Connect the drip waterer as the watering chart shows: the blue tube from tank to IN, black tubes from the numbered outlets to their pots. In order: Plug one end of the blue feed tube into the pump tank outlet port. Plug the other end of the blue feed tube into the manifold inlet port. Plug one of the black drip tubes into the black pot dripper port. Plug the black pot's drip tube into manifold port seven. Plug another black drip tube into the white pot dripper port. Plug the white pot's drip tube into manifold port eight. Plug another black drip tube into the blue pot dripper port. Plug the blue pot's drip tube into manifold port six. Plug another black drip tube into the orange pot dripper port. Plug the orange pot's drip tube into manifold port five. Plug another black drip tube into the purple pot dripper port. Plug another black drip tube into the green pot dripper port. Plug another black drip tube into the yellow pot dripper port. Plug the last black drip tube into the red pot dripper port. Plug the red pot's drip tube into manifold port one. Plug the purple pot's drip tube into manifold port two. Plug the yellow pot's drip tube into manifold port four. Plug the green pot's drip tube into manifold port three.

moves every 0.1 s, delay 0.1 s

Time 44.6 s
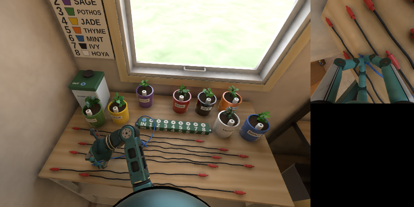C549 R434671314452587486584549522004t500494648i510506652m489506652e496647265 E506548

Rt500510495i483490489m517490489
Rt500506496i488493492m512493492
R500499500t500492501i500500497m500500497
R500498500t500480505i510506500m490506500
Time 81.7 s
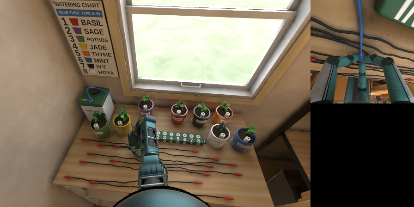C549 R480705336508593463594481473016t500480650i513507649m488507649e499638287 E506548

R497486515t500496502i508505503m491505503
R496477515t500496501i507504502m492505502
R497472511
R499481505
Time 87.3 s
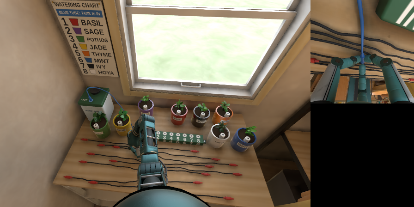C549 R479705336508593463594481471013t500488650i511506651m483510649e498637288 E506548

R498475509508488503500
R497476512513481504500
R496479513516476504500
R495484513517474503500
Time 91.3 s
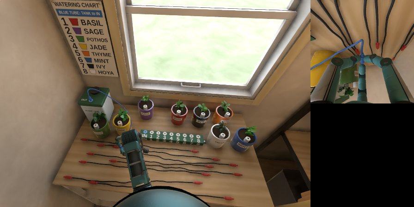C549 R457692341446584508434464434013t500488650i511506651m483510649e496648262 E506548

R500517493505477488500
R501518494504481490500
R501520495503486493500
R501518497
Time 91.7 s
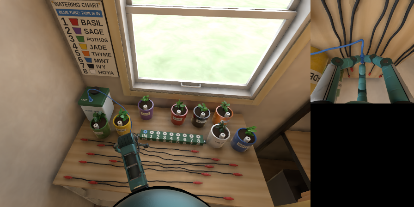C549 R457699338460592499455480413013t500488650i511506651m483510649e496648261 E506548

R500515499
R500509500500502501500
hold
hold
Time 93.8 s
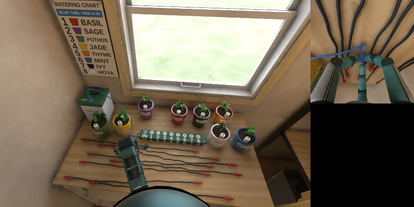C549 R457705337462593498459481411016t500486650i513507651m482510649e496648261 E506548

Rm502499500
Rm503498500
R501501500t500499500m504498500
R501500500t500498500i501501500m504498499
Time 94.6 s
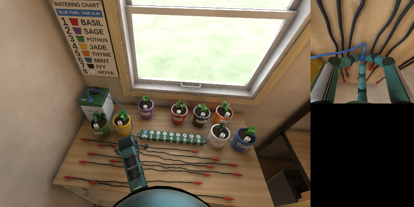C549 R457704337462593498459481411017t500483650i515508651m486508649e496648261 E506548

R499469502497510507500t500500501i501500500
R498472504494518513500t500497501i503502501m498501501
R499478504491523516500t500495501i504502501m496502502
R499482504490525517500t500496501m496502502
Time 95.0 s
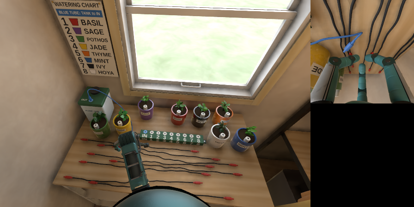C549 R457692338453588500449473418018t500483651i515509651m486508649e496648262 E506548

R499486504489525518500t500497501i502501501m497502502
R499488504489525518500
R499490503488525517500i501501501m498501501
R499492503487525516500
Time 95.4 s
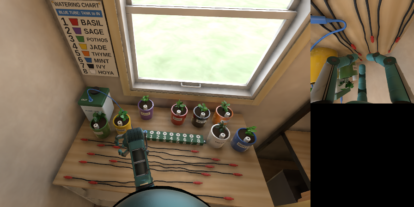C549 R456686340434574509434448446026t500478652i519511652m482510652e498648262 E506548

R500493503486524516500
R501494503485524516500
R501495503484524516500
R501496503484523515500
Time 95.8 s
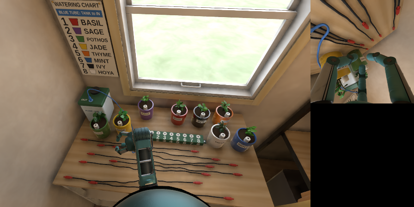C549 R455682341423560521436425483028t500478652i519511653m481511652e500648262 E506548

R502497502483523515500
R503498502482523514500
R503498503481522514500
R502498503481522514500
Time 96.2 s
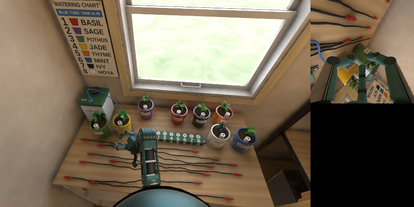C549 R456680342421550535455413522028t500478652i519511653m481511652e501648262 E506548

R502498503481521514500
R504499502480521513500
R504499502479520513500
R504500501478520513500
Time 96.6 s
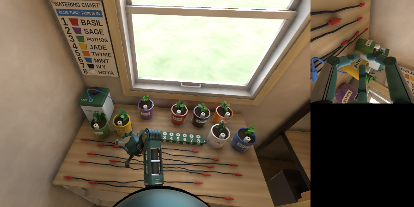C549 R457679344424546546484419556028t500478652i519511653m481511652e502648262 E506548

R504500501478520512500
R505500501478519511500
R505501501477518511500
R505502501476518512500
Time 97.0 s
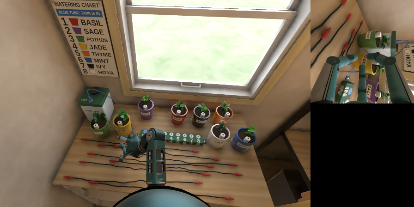C549 R459679344430549552517441579028t500478652i519511653m481511652e503648263 E506548

R505501500475518511500
R506502499475517510500
R506502499475516510500
R506503499474516510500
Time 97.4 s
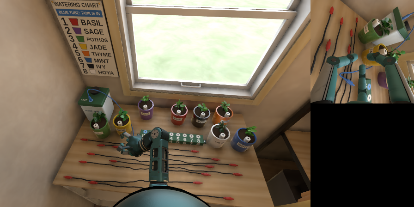C549 R462680344435557551545475586028t500478652i519511653m481511652e504647264 E506548

R506503498474515509500
R506504498473515509500
R506504497473515509500
R506505496472514508500
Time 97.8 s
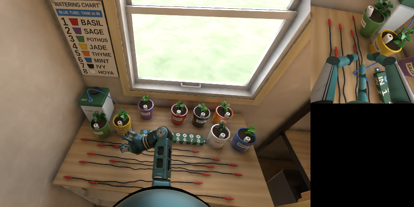C549 R464682343437566541564514575028t500478652i519511653m481511652e505647267 E506548

R507506495472514508500
R507507495472514508500
R506509494471513508500
R505511493471513507500
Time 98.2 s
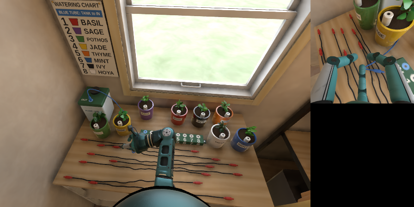C549 R467684341436572526574548547028t500478652i519511653m481511652e507646270 E506548

R505514493473513506500
R504516494476511505500
R503519494480509504500
R501520496485507503500
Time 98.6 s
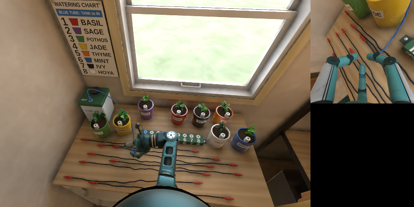C549 R469690338432573508573567511028t500478652i519511653m481511652e509645272 E506548

R499518497492504501500
R497513500
R497508500
R499503500
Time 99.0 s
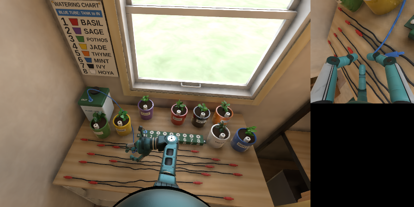C549 R468697336430572502572570496028t500478652i519511653m481511652e509644274 E506548

R500500500501500500500
hold
hold
R500496500501499499500
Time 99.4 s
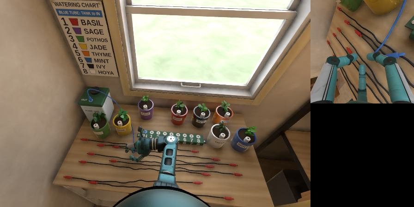C549 R468698337430572503572570497028t500478652i519511653m481511652e509644274 E506548

R499491502503498498500
R498485506509494496500
R497482509515491494500
R495481511520488491500
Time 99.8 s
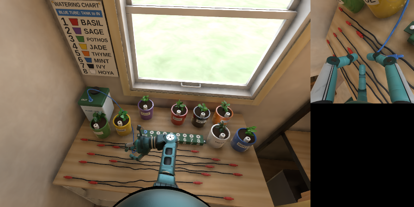C549 R468695338433574505574567504028t500478652i519511653m481511652e508644274 E506548

R494483512523486488500
R494486512525484487500
R495488512526484486500
R495491511525484485500
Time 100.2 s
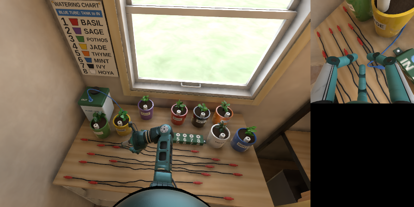C549 R466688343443580517579548538028t500478652i519511653m481511652e506644274 E506548

R495493510524484485500
R496495509524484485500
R497496508524484484500
R497497507523483483500
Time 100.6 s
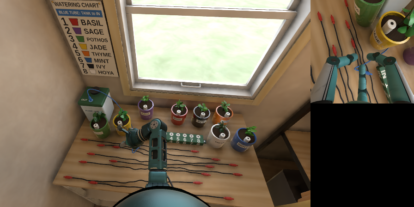C549 R464685348455582535573512567028t500478652i519511653m481511652e503644273 E506548

R496497506521482482500
R497498505520482482500
R498499505520482482500
R498499504519481481500
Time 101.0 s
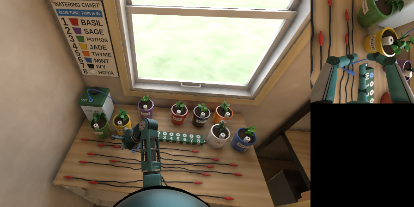C549 R463683351464578551551471581028t500478652i519511653m481511652e500645271 E506548

R498499504517480480500
R499499502515480480500
R499500502514480479500
R499500501513479478500
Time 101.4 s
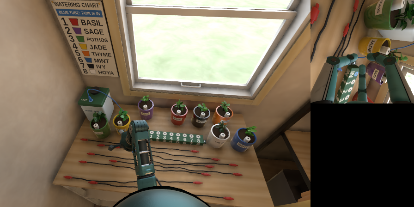C549 R463683353469573561515441579028t500478652i519511653m481511652e497646269 E506548

R500499501512479478500
R500500500510479478500
R500500499509479477500
R500500498507479476500
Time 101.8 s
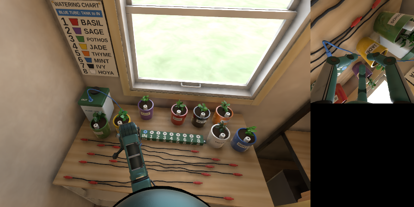C549 R463683353473572564471430566028t500478652i519511653m481511652e494646267 E506548

R500500498506479476500
R501500498505479475500
R501500497504479475500
R501500496502480474500
